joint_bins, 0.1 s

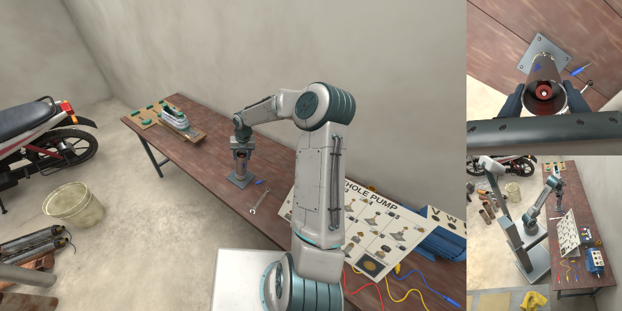R joints 7 42 34 96 -29 51 -145, 578 149 172, 0 -1 -100, 6 -100 1, 58. Torso joints 602. Base. Camera 3 155 793, 68 4 -73, 6 -100 0

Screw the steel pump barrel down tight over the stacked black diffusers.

127 128 127 128 127 129 129 112 128 128 128 128
